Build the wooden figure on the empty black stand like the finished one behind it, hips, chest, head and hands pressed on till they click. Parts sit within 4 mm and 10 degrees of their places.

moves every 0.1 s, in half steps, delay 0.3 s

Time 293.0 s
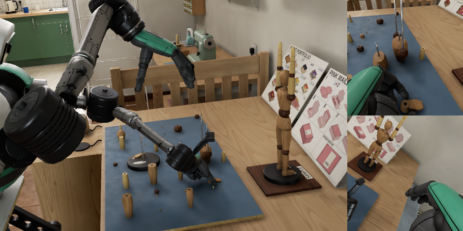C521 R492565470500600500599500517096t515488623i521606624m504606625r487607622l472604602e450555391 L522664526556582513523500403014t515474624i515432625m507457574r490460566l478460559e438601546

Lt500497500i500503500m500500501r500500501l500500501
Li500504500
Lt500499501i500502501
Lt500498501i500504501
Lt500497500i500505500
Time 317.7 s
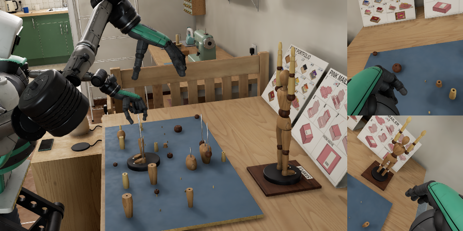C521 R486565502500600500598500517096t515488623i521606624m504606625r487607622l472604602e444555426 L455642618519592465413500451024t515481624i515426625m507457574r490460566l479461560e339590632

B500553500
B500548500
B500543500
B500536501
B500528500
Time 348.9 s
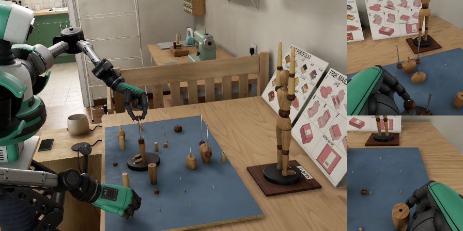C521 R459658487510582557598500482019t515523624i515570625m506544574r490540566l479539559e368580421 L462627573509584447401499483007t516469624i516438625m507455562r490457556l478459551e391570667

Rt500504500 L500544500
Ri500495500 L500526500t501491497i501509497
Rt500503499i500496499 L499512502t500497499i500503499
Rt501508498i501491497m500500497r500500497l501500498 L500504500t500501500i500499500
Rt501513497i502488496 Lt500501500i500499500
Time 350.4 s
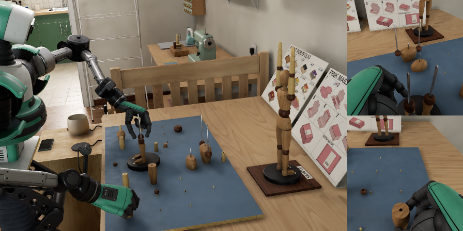C521 R459658487510582557598501482011t515528624i516565626m506544566r491540559l479540554e368580421 L462642573509584446401499483017t515476624i515430626m507457571r490459562l478460555e394577666

hold
hold
Rm500501499r500502499l500501499 Ll500499501
hold
R501498498
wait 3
R500490500 L496496512
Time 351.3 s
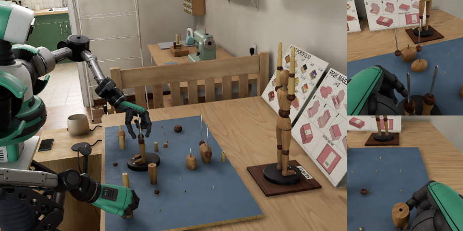C521 R459658487510582557598500482012t515528624i516565626m506545563r490543556l478542551e368580421 L462642573509584446401499483018t515476624i515430626m506457574r490460566l479461559e394577666

R499478502 L494492524
R502462505498498499500 L493488535
R504450514498496499500 L492488537500498500500
R511438531500492500500 L493492530500490500500
R516430551502488501500 L495496522500482500500t500504501i500497500
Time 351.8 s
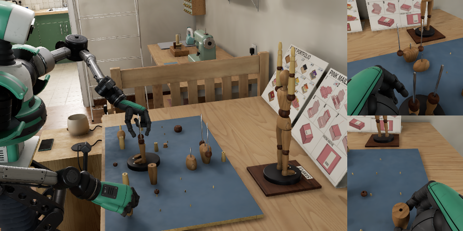C521 R460654487510582557599500483012t515528624i516565626m506545563r490543556l478542551e367578422 L461641576509584447401499483018t515476624i515430626m506457574r490460566l479461559e390577668

R520426569500484500500e536506496 L494496520498472499500t500506501i500494500e494502503
R522426579500484500500e548520496 L492500523497466501500
R520428585501486498500 L489504530498460499500
R520430587501486498500 L488510536498458499500
R519434589500488500500 L490512536496462498500
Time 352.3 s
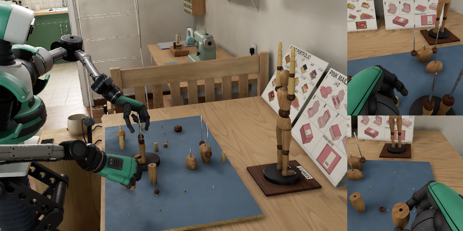C521 R463637501503582557600501493012t515528624i516565626m506545563r490543556l478542551e373577421 L460639583518584448406499466025t515481625i516425626m506457574r490460566l479461559e385577671

R516434590502488501500 L495512531496468498500
R512436592503490499500 L500508522498476499500
R507438594501492498500 L499504515500484500500
R501442596500492500500 L499502506500492500500
R496446597500492500500
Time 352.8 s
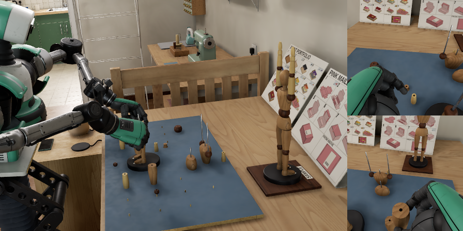C521 R467620523497582558600500504012t515528624i516565626m506545563r490543556l478542551e394582423 L459642591534582454421499439026t515482625i515424626m506457574r490460566l479461559e384581671

R491456602500492500500e602502559
R489466603501492498500e595496564
R488484595501490498500
R488498582500490500500
R492504559500492500500
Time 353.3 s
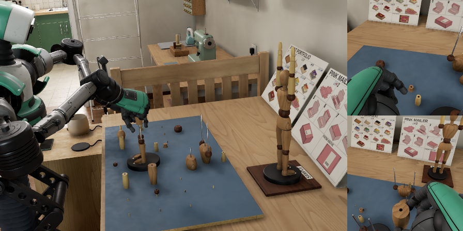C521 R465608548493582557599500511012t515528624i516565626m506545563r490543556l478542551e420584436 L459642592536582456423499436026t515482625i515424626m506457574r490460566l479461559e385581671

R497504535
R499502515503498499500
hold
hold
hold
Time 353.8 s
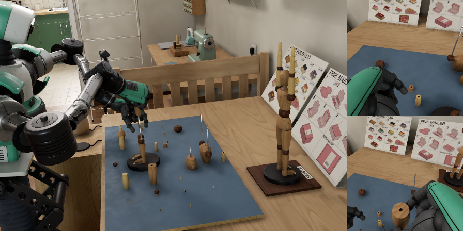C521 R464608561490582557599500517012t515528624i516565626m506545563r490543556l478542551e431585446 L459642592536582455423499436026t515482625i515424626m506457574r490460566l479461559e385581671

hold
R500508500497500501500
R498514499496500503500
R498518499
R500516500
R500518500
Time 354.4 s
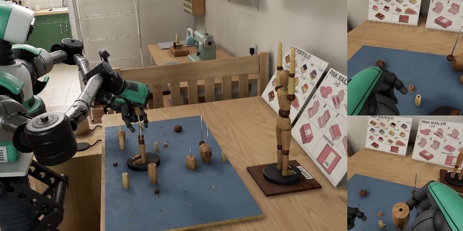C521 R464609561490582556599500517012t515528624i516565626m506545563r490543556l478542551e431585446 L459642592536582455423499436026t515482625i515424626m506457574r490460566l479461559e385581671

R500524500
R498540499
R500558500
R500570500
R501570498
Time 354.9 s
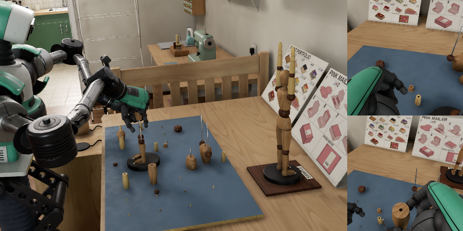C521 R464614561489582556599501517012t515528624i516565626m506545563r490543556l478542551e430588446 L459642592536582455423499436026t515482625i515424626m506457574r490460566l479461559e385581671

R498556499
R498538499t501509497i501490497
Rt500503499i500497499
R500504500t500499500i500501500
R500500500t500499500i500501500
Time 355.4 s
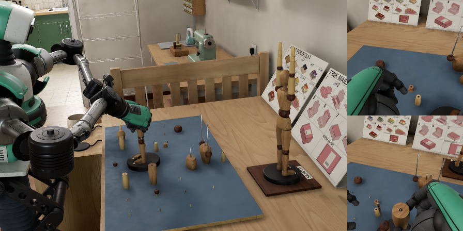C521 R464630561489582556599501517012t515528624i516565626m506545563r490543556l478542551e429594445 L459642592536582455423499436026t515482625i515424626m506457574r490460566l479461559e385581671

Rt500498500i500502500
Rt500498500i500502500
Rt500495500i500506500m500499502r500499501l500499501
Rm500499505r500499502
Rm500499506r500498506l501498505
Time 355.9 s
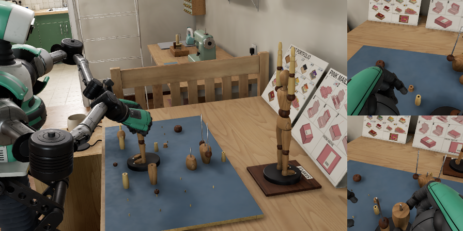C521 R464631561490582556599501517016t515525624i515568626m506545563r490543556l478542551e429594445 L459642592536582455423499436026t515482625i515424626m506457574r490460566l479461559e385581671

Ri500501500m500500506r500499504l501499504
Rm500500506r500497504l501498504
Rm500499505r500499505l501498503
Rm500500502
Rm500500502l500500502
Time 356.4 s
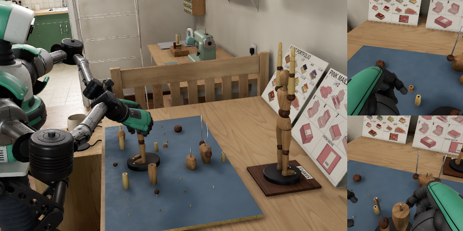C521 R464631561490582556599501517022t515521624i515573626m506544570r490541561l479540555e429594445 L459642592536582455423499436026t515482625i515424626m506457574r490460566l479461559e385581671

Rr500500502
hold
R500494500r500500501l500501501
R499484497
R500470496e500478496 L499504497500502500500
R501456494 L500510491500504500500
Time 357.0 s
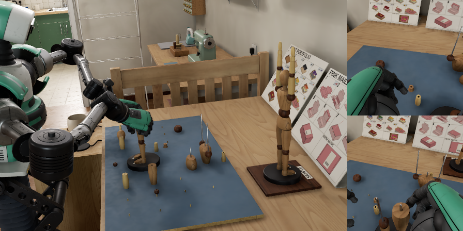C521 R464631561489582556599501517022t515521624i515573626m507544574r490540566l479539559e429594445 L459642592536582455423499436026t515482625i515424626m506457574r490460566l479461559e385581671

R501454494500502500500 L494520477
R501464494498506499500 L483530459
R503468495497514501500t500495500i500505500 L468532440500498500500e562518467
R507462495496522500500t500489500i500511500 L455524422501494498500e585520450
R516452495494528499500t500484500i500516500 L449512408501490498500e601532429
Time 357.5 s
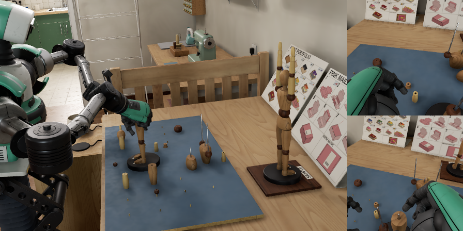C521 R464622560491582556599501515022t515521624i515573626m507544574r490540566l479539559e429589444 L457646588535582455422499438026t515482625i515424626m506457574r490460566l479461559e389583669

R526450493491534500500t500482500i500517500 L454504399500488500500e598558414
R538450493490536502500 L470494394500490500500e591562401
R546454495488536501500 L489488392500492500500e583546390
R555462495486536501500 L511484393e571526391
R562466494485536503500 L534482398500502500500e554512402
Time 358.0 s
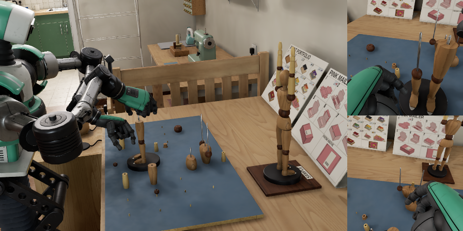C521 R470611558504585552599501490052t515502624i515592626m506544574r490540566l479539559e435584451 L447649566539582458427500432026t515482625i515424626m506457574r490460566l479461559e411593651

R565472492484534505500 L553486408500506500500e538504419
R566476490481534506500 L569492417500508500500e528498434
R565478489480532508500 L577498432500508500500e521492448
R560478489482532509500 L574504449500508500500
R557480491485530508500 L562506467500506500500
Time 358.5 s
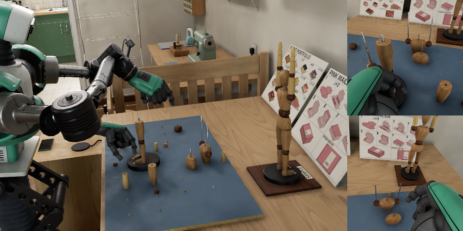C521 R485603556514592537592502461055t515499624i515594626m506544574r490540566l479539559e442577465 L456646541538582458426501433026t515482625i515424626m506457574r490460566l479461559e424597627

R550480495487528507500 L544506480498506499500
R538482500490522506500 L525504491
R526484502494516503500e504474536
R515490501
R506494501498504499500
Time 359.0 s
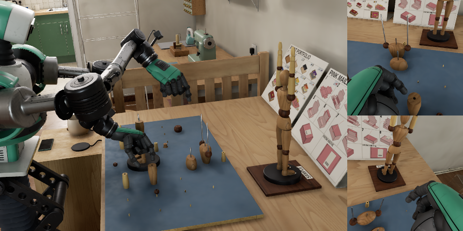C521 R499599553514597521579502439055t515499624i515594626m506544574r490540566l479539559e446571479 L469647532536582456423500436026t515482625i515424626m506457574r490460566l479461559e426597621

hold
R500500500
hold
hold
Rt500499500i501502500m499500504
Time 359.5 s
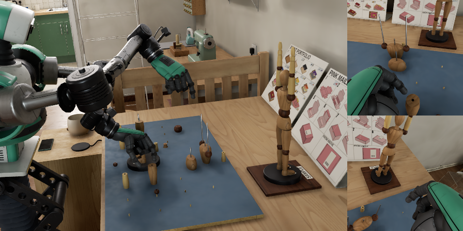C521 R501598554514597519577501436055t515499624i515594626m506544574r490540566l479539559e446568481 L469647532536582456423500437026t515482625i515424626m506457574r490460566l479461559e426597621

Rt500496500i504506500m499505523
Rt500492499i506510499m498522542
Rt500490499i507509499m499554545
Ri505506499m498554529
Rm502537509
Rm502519500
hold
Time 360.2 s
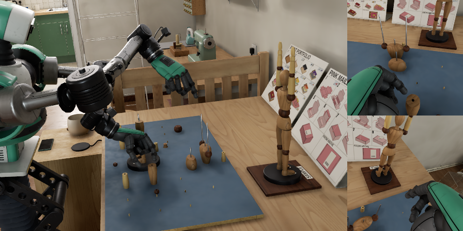C521 R501598554514597519577501436086t515490623i522605625m503577622r490540566l479539559e446569481 L469647532536582456423500437026t515482625i515424626m506457574r490460566l479461559e426597621

hold
hold
hold
hold
hold
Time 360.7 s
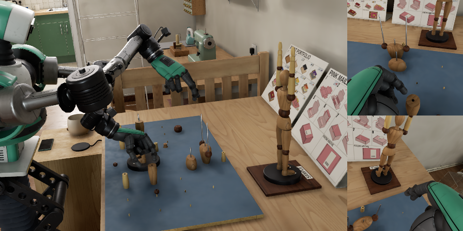C521 R501598553514597519577501436096t515488623i524606624m506607625r490540566l479539559e446569481 L469647532536582456423500437026t515482625i515424626m506457574r490460566l479461559e426597621

hold
L508508497
L517520498
L520540497502500501500e493534492
L515552497t500496500i500503500e490546493
L508548497t500495499
L503532499t500490498i500507499m500500498r500500499l500500499
L500514500t500499500i500501500m500499500r500501500l500500501
Lt500496499i500504499m500500499r500500499l501500500
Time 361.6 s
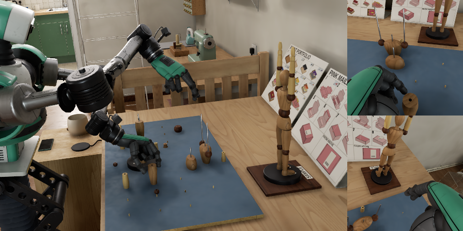C521 R501598553514597519577501436096t515488623i524606624m506607625r490540566l479539559e446569481 L473656531536583457423500437024t515480625i516425626m506457574r490460566l479461559e425604619

Lt500503501i499500500m500500501r500500501l500500501
Lt500499500i499502500
Lt500498501i500503501
Lt500496500i500504500
Lt500496500i500505500
Lt500495500i500506500
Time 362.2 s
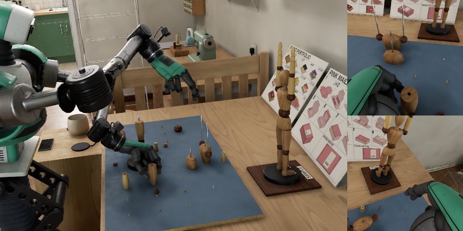C521 R501598554514597519577501436096t515488623i524606624m506607625r490540566l479539559e446569481 L473658531536582456423500437018t515476624i515429625m506457574r490460566l478461560e425605619

Lt500498500
Lt500496499i500504499r500500499l501500499
Lt500491497i501508497m500500498r500500497l501500497
Lt501486496i502512496m500500497
Lt501487496r500500497
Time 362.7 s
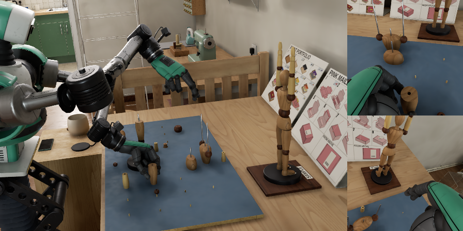C521 R501598554514597519577501436096t515488623i524606624m506607625r490540566l479539559e446569481 L473658531536582456423500437012t515473625i515434626m506457574r490460566l478461560e425605619

Li502512497m500500497r500500497l501500497
Lm500500497
Lm500500497r500500497
Li501513496m500500497r500500497l500500498
hold
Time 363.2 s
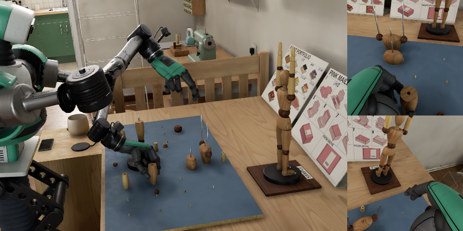C521 R501598553514597519577501436096t515488623i524606624m506607625r490540566l479539559e446569481 L473658531536582457423500437010t515471624i516434625m506457570r490460562l479461556e425605619

Lt502488497m500500497r500499497l500500498
hold
Li502512497m500500497l500499498
hold
Lt501487497m500499498r499499499
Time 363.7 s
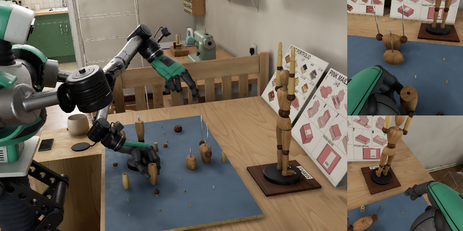C521 R501598553514597519577501436096t515488623i524606624m506607625r490540566l479539559e446569481 L473658531536582456423500437011t515471624i515434625m506457566r490460558l479461553e425605619

hold
Lt501488497m500499499r500499499l500499499
hold
L499498502
L499488502m500499500r499498499l500499500
L500478500
L498468499500498500500
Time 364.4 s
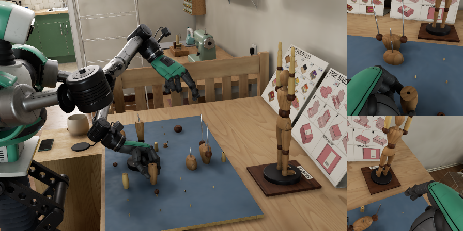C521 R501598553514597519577501436096t515488623i524606624m506607625r490540566l479539559e446569481 L473658531536582456423500437011t515471624i515434625m506455563r490458556l478459551e425605619

L488458501500496500500e504482502
L473442504e504474509
L457430509500502500500e503470520
L441424514500510500500e498470533
L434418522500514500500e495466545
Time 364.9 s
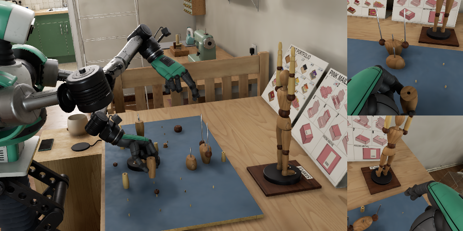C521 R501597553514597519577501436096t515488623i524606624m506607625r490540566l479539559e446568481 L471649532537582457424500435011t515471624i515434625m506455563r489457556l478458551e425601620

L436414532500520500500e488462557
L445416541500522500500e481460571
L461414552499526502500e466458586
L478416563499528502500e450458598
L498422576500528500500e433462605
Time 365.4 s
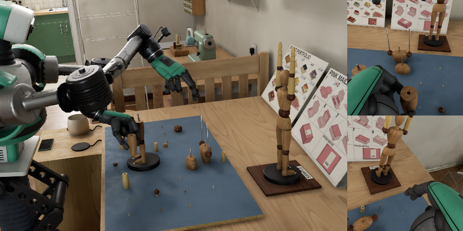C521 R501598553514597519577501436096t515488623i524606624m506607625r490540566l479539559e446569481 L456629538531582453416500446011t515471624i515434625m506455563r489457556l478458551e423593632

L514434584500528500500e417470606
L531446591500528500500e404480601
L536462591500528500500e402490586
L535478584500524500500e414496565
L526490570498522499500e425500548
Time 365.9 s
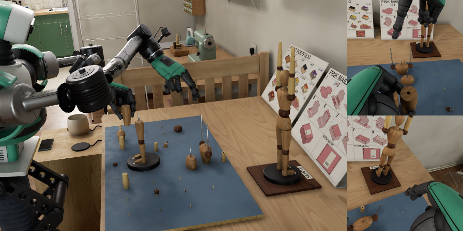C521 R501597554514597519577501436096t515488623i524606624m506607625r490540566l479539559e446568481 L456612556518582446406499467011t515471624i515434625m506455563r489457556l478458551e406584657

L519498549498516499500
L509502530500510500500
L502504513
hold
hold
